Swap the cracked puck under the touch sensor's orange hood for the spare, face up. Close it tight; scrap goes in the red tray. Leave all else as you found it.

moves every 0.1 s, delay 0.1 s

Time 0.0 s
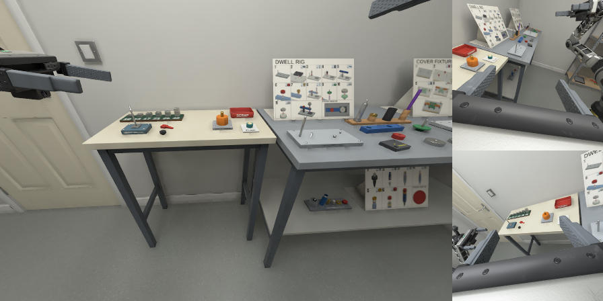C532 R544482321449524583585528545110e616526276 L441511329595519523523501403110e391560275 E502532

hold
R500498500 L500498500
R500492500e500492500 L500492500e500492500
R500485500e500484500 L500485500e500484499
R500478500e500478500 L500478500e500478500
R500474500e498475501 L500474500e500475502
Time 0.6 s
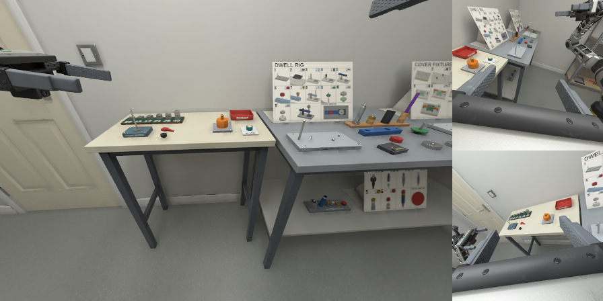C532 R544482321449524583585528544110e616525276 L441510329595519523523501403110e391559275 E502532

R500474500e498476502 L500474500e500476502
R500478500e499478501 L500478500e500478500
R500479500e501479499 L500479500e500479500
R500480500e501480499 L500480500e500480500
R500480500e500480500 L500480500e500480500
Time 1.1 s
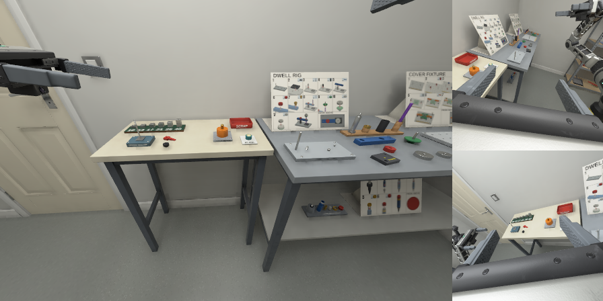C532 R544480321449524583585528545110e616524277 L441509329595519523523501403110e391558276 E502532

R500480500e500480500 L500480500e500480500
R500480500e500481500 L500480500e500480500
R500483500e501482499 L500483500e500482499
R500489500e503487498 L500489500e500487497
hold
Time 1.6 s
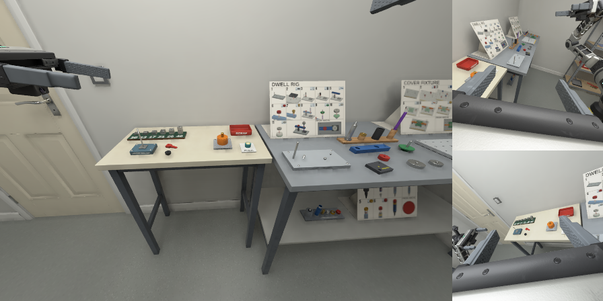C532 R544482321449524583585528545110e616525276 L441510329595519523523501403110e391559276 E502532

hold
hold
hold
hold
R500499500 B502500502
B509500509
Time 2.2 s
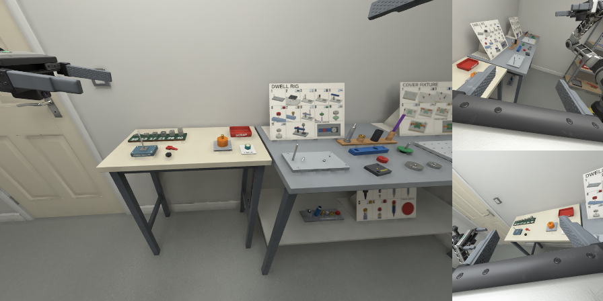C532 R544482321449524583585528545110e616526276 L441511329595519523523501403110e391560275 E502532

B521500521
L499500502 B535501535
R499501503 B546502547
L498501501 B555503555
B560503561
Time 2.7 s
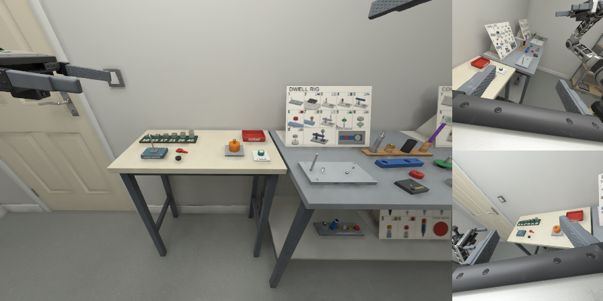C532 R544482321449524583585528545110e615526282 L441511329595519523524501403110e390560276 E502532

R499500501 B562504563
B561504562
B557503558
B550502551
B540502542
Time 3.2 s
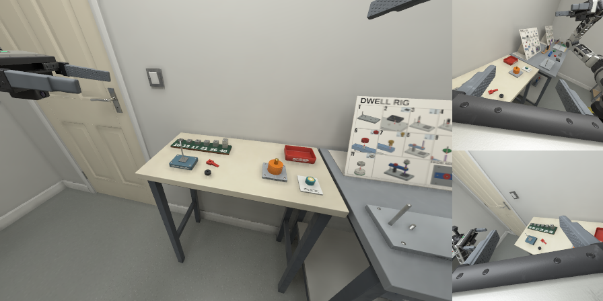C532 R543482321449524583585528545110e615525280 L441511329595519523524501403110e390560275 E502532

B529501530
L500499499 B515500516
R502499498 L502499499
hold
hold
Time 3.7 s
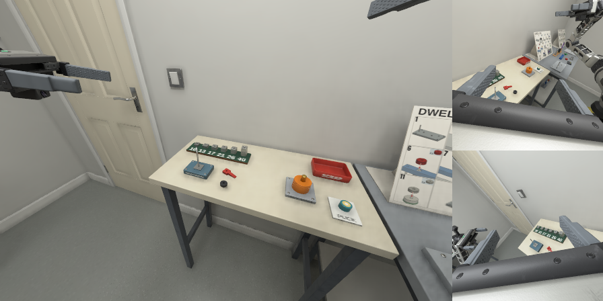C532 R544482321449524583585528545110e616526276 L441511329595519523523501403110e391560275 E502532

hold
hold
R500500499
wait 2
E498500
R500500500 E481499
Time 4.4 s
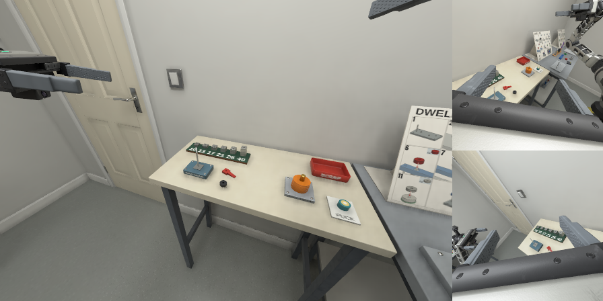C532 R544482321449524583585528545110e616526276 L441511329595519523523501403110e391560275 E502532

E452497
E422494
E405493
E409494
E435496
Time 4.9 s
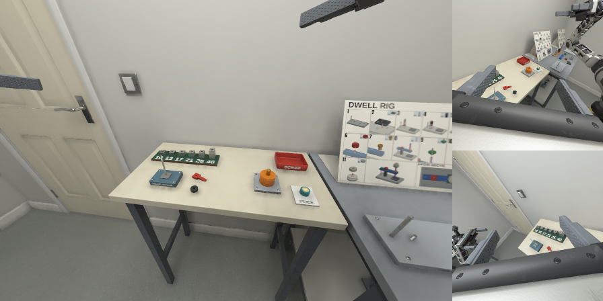C531 R512482329425524562567528569110e596526309 L413511304583519552553501415110e382560237 E483531

hold
hold
hold
hold
hold
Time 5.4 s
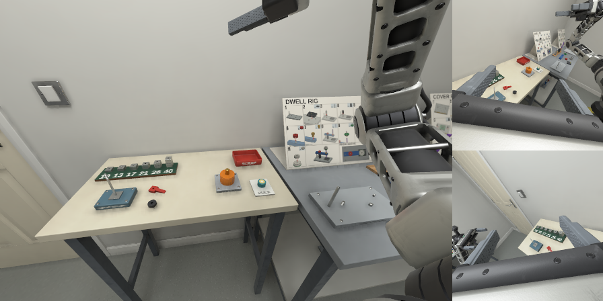C530 R495483329416524548554528580110e580526324 L401511287573519566567501426110e382560217 E473531

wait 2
R499502502499500500500
R496509508494501499500
R492520517486504496500
R487534526478507494500e493500503
R485548533471510492500e492500503
R486561538466514490500e488504505
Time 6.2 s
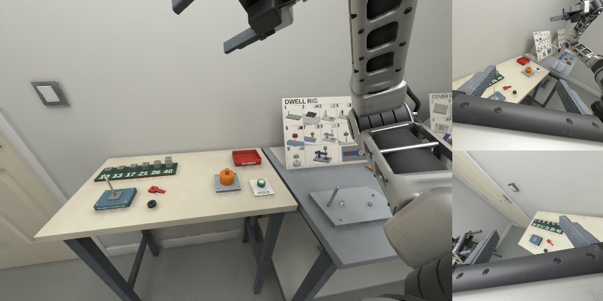C530 R491494338421541546561542566110e577527326 L401512287573519566567501426110e382561217 E473531

R489573539462518487500e485505506
R494582536462523485500e486504505
R502586531463526482500e485504505
R510585526466528480500e484505505
R517581520471529480500e487506504
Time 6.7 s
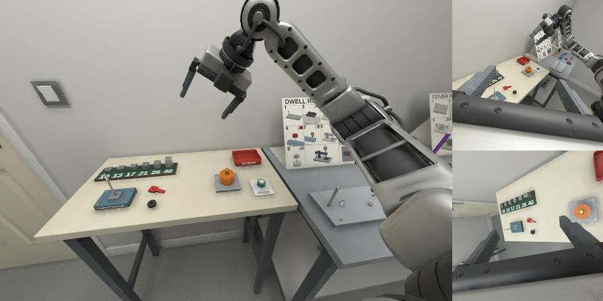C530 R488536357455585526589546501110e569530328 L401511287573519566567501426110e382560217 E473531

R522573514476528480500e489506503
R524560510481526481500e488504503
R522546506486522483500e490504502
R518533503491516487500e494503501
R512520501495510492500
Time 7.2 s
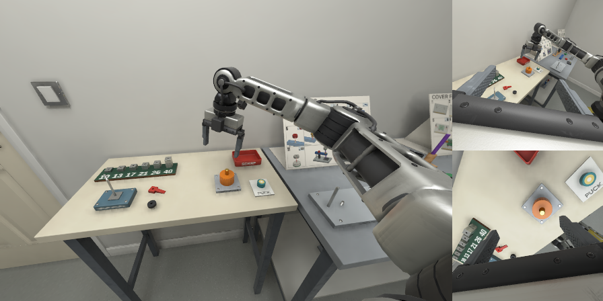C530 R499569363495600503585506447110e564533330 L401512287573519566567501426110e382561216 E473531

R506508501
hold
hold
R500500500
R500500500500500500500
R501505496500506500500
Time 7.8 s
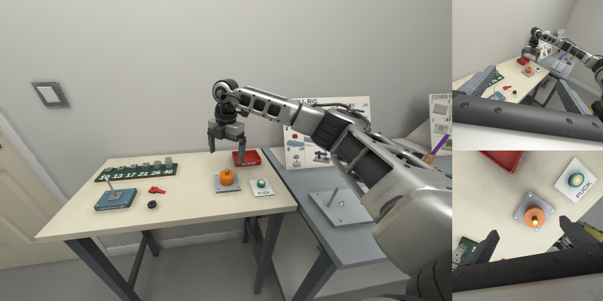C530 R501573363500600500582500442110e564534330 L401512287573519566567501426110e382561216 E473531

R502511490500514500462
R502520489500518500500
R501528492500519500500
R501533496500519500500
R501534498500519500500
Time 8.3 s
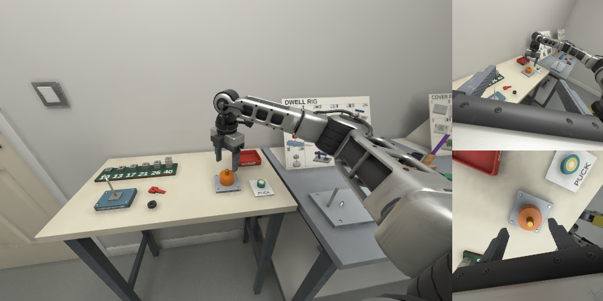C530 R502583359500600500563500422072e567539329 L401512287573519566567501426110e382561216 E473531

R501528500499519500500
R500520500499519500500
R499512500500528500500
R500506500500539500500
R500501500500532500500
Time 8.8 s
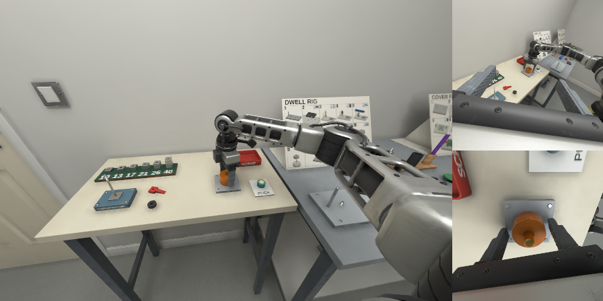C530 R502595359500600500522500403072e568544329 L401512287573519566567501426110e382561216 E473531

R500500500500515500500
hold
R500500500500500500460
R500500500500499500460
R500500500500499500460
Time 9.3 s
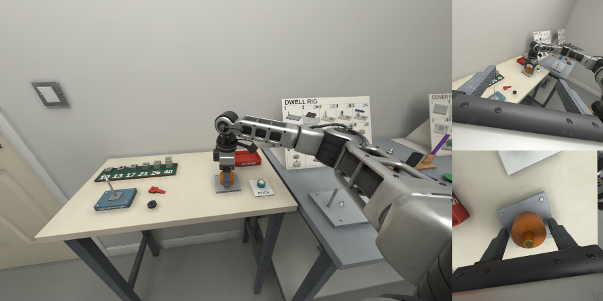C530 R502595359500600500501500400056e568544329 L401512287573519566567501426110e382561216 E473531

R500499502500500500490
R500499502501500500490
R500499502501500500490
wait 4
R500499502500477500500
R500499502501454500500
R500499502501443500500
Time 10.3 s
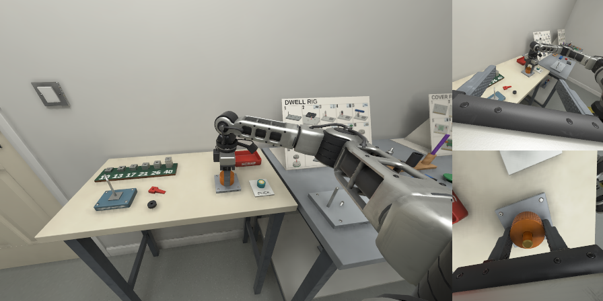C530 R502595359500600500523500403052e568544329 L401512287573519566567501426110e382561216 E473531

R500499502501442500500e500493501
R500499502501443500500
R500499503501444501500
R500499503501444501500
R499499503501443501500
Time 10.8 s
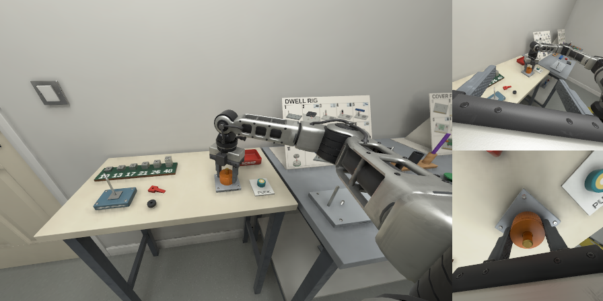C530 R503594358500600500596499471052e568541329 L401511287573519566567501426110e382560217 E473531

R499499503500443501500
R499499503500443501500
R499499503501444501500
R499499503501444502500
R498499503500443502500
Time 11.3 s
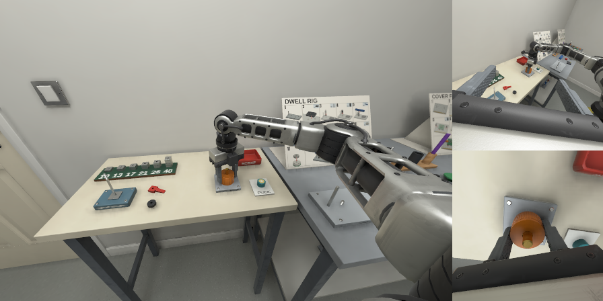C530 R503594358501600500574499568052e568541329 L401511287573519566567501426110e382560217 E473531

R498499503500443501500
R498499502500443501500
R498499502500443501500
R498499502499444501500e500495500
R498499502499444501500
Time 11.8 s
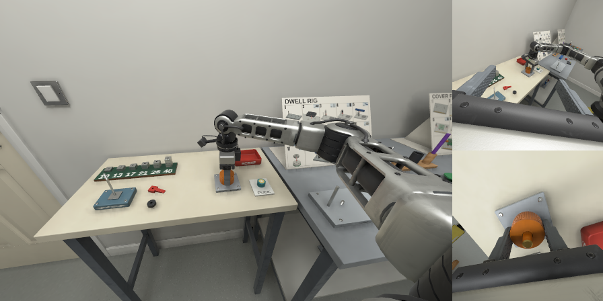C530 R503594359501600501479500598052e568540329 L401511287573519566567501426110e382560217 E473531

R498499501499443501500
R498499501499443501500
R498499501499443501500
R498499501500443500500
R499499501500443500500
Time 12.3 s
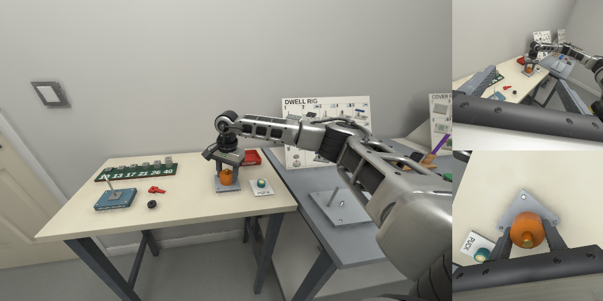C530 R503594359500600500405500531052e568540329 L401512287573519566567501426110e382561217 E473531

R499499501500443500500
R499499501500444500500
R499499501500447501500
R499499501500466500500
R499499501500487500500
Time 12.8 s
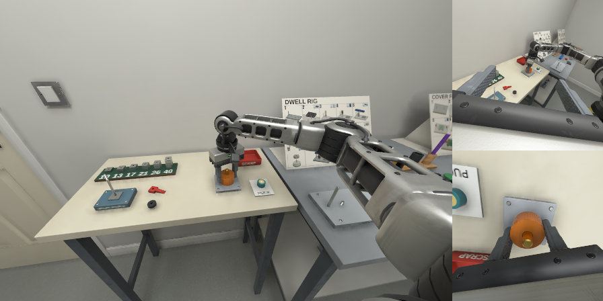C530 R502594359500600500421500438052e568540329 L401512287573519566567501426110e382561217 E473531

hold
hold
R500499501500500501515
R500499501500500500509
hold
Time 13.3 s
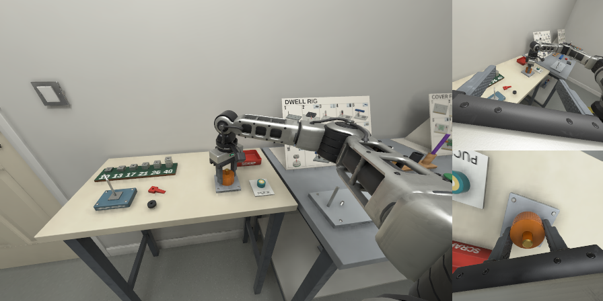C530 R502594359500600500424500435068e568540329 L401512287573519566567501426110e382561216 E473531

hold
R500500500500503500500
R500500500500522501500
R500500500500543500500
R500500500500554500500e501496500
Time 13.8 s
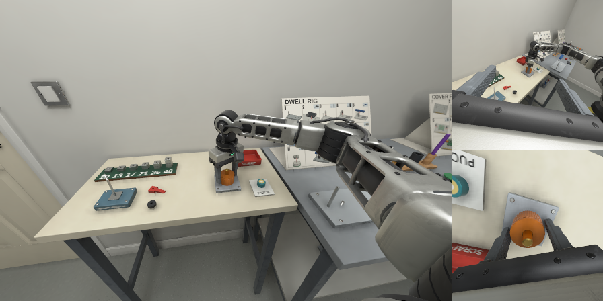C530 R502594359500600500416500446061e568540329 L401512287573519566567501426110e382561216 E473531

R500500500500555500500
R500499500500555500500
R500500500499555500500
R500500500500555500500
R500500500500555500500
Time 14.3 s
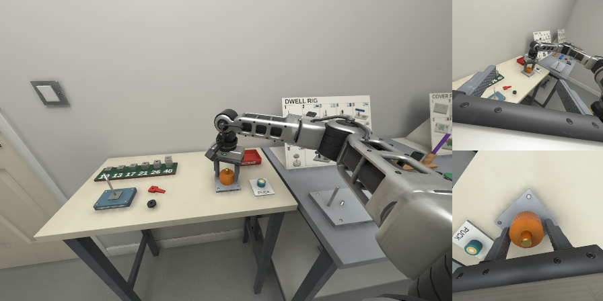C530 R502593359500600500414500551061e568539329 L401511287573519566567501426110e382560217 E473531

R500500500500555500500
R500500500500555500500
R500500500500555500500
R500500500500555500500
R500500500500556500500
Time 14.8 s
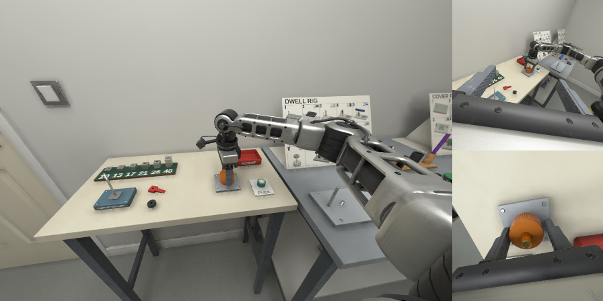C530 R502593359500600500499500600061e568541329 L401511287573519566567501426110e382560217 E473531

R500500500500556500500
R500500500500555500500
R500500500500555500500
R500500500500555500500e500499500
R500500500500555500500
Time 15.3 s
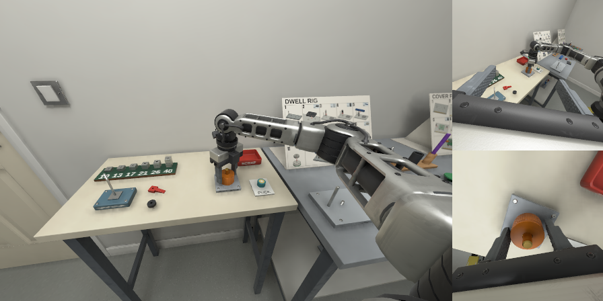C530 R502593359500600500586500552061e568541329 L401511287573519566567501426110e382560217 E473531

R500500500500555500500
R500500500499555500500
R500500500499555500500
R500500500500555499500
R500500500500555499500e500498500
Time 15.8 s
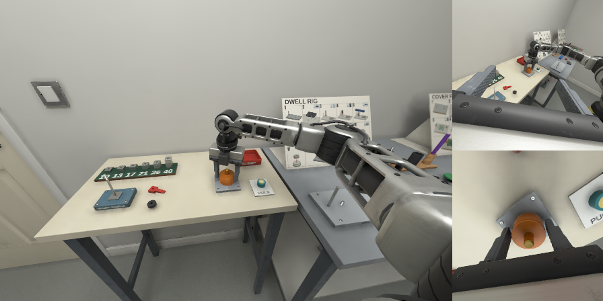C530 R502594359500600500589500454061e568542329 L401512287573519566567501426110e382560216 E473531

R500500500500555500500
R500500500500555500500
R500500500500551500500
R500500500500532500500
R500500500500512500500
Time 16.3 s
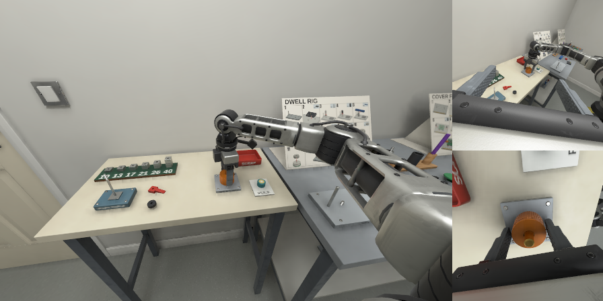C530 R502594359500600500513500401061e568542329 L401511287573519566567501426110e382560217 E473531

hold
R500500500499500500460
R500500499499500500460
R500500499500500500460
R500500502501500500490
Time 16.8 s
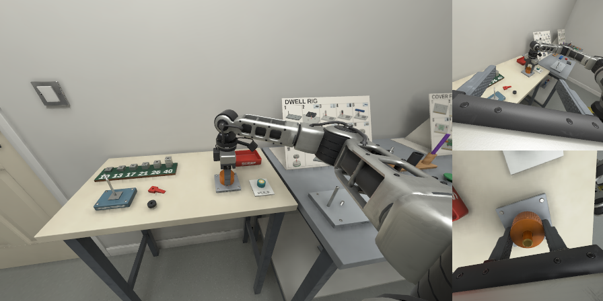C530 R502594359500600499508499400051e568543329 L401511287573519566567501426110e382560217 E473531

R500500502501496500490
R500500502501477500490
R500500502501456500500
R500500502501445501500
R500500502501443501500
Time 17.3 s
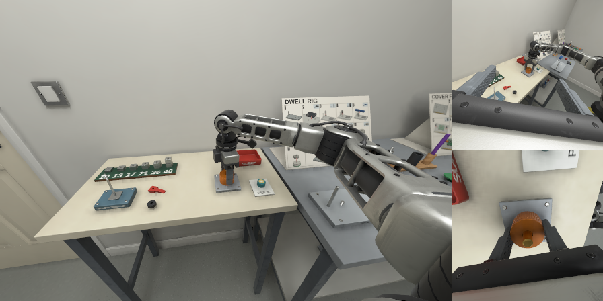C530 R502594359501600499549499413051e568542329 L401511287573519566567501426110e382560217 E473531

R500500502501444501500
R499500502501444501500
R499500503501443501500
R499500503500443501500e501495500
R499500503500443502500
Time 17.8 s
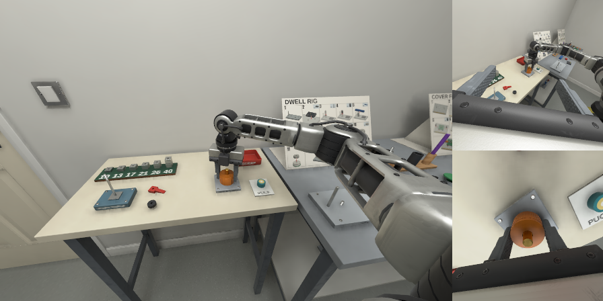C530 R503594359501600500600499498051e567541329 L401511287573519566567501426110e382561217 E473531

R499500503500443502500
R499500503500444502500
R499500502500444502500
R498500502500443502500
R498500502500443502500
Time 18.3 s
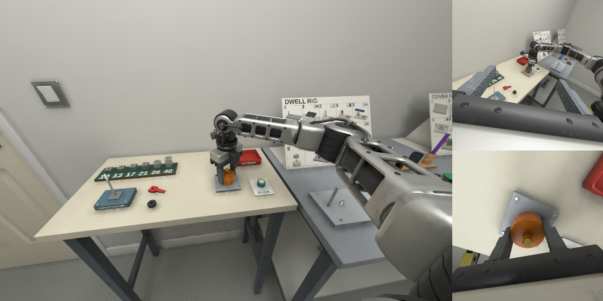C530 R503593359501600500552499585051e568541329 L401511287573519566567501426110e382560217 E473531

R498500502499443502500
R498500502499443501500
R498500502499444501500
R498500502499444501500
R498500501499443501500e500497500
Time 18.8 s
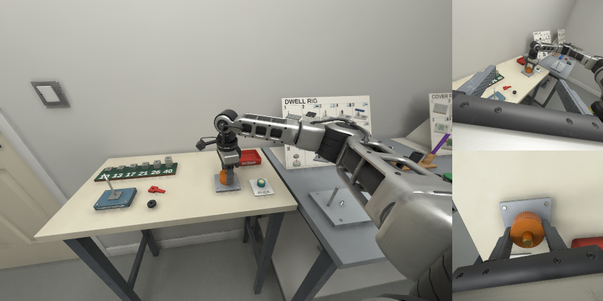C530 R503593359501600501453500588051e568541329 L401511287573519566567501426110e382560217 E473531

R498500501499443501500
R499500501499443501500
R499500501499443500500
R499500501499443500500
R499500501500444500500
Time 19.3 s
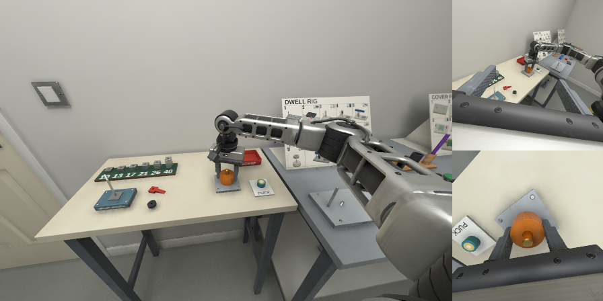C530 R503594359500600500400500504051e568540329 L401512287573519566567501426110e382561216 E473531

R499499501500444500500
R499499501500447500500
R499500501500466500500
R499500501500487500500
hold
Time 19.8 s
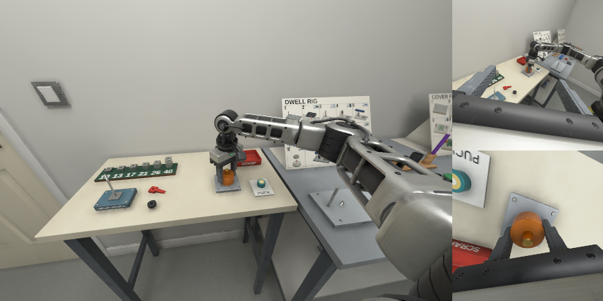C530 R502594359500600500428500431051e568540329 L401512287573519566567501426110e382561217 E473531

hold
R500500500500500500500
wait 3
R500500500500500500514
R500500500500500500510
R500500500500501500500
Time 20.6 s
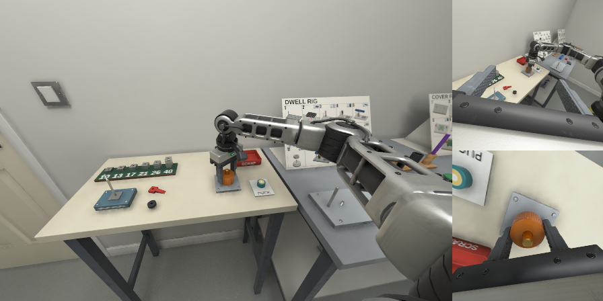C530 R502594359500600500428500430065e568540329 L401512287573519566567501426110e382561216 E473531

R500500500500518500500
R500500501500540500500
R500500501499553500500
R500500500499556500500
R500500500500556500500
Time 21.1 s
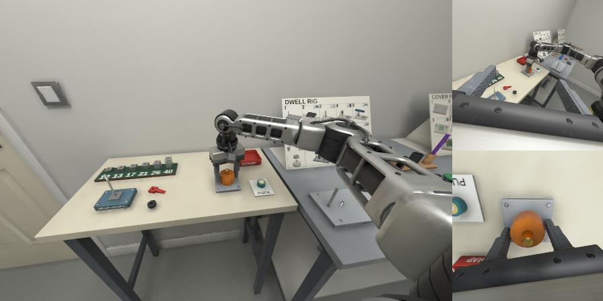C530 R502594359500600500402500483061e568541329 L401512287573519566567501426110e382561216 E473531

R500500500500555500500
R500500500500555500500
R500500500500556500500
R500500500500556500500
R500500500500556500500
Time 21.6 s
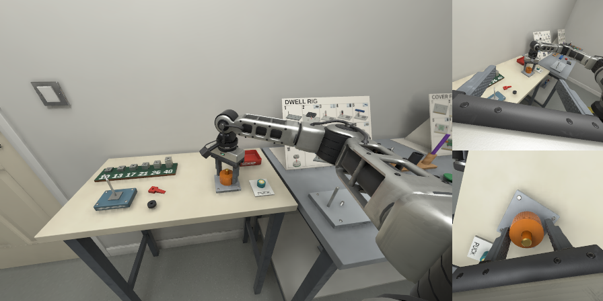C530 R502594359500600500435500576061e568542329 L401512287573519566567501426110e382561216 E473531

R500500500500556500500e498498501
R500501500500556499500
R500500500500556500500
R500500500500556500500
R500500500500555500500
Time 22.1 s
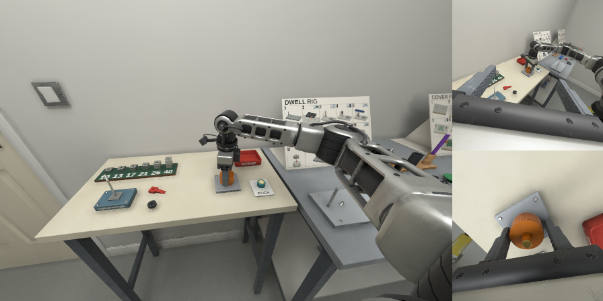C530 R502594359500600500533500594061e568542329 L401512287573519566567501426110e382561216 E473531

R500500500500555500500
R500500500500556500500
R500500500500556500500
R500500500500556500500
R500500500500556500500
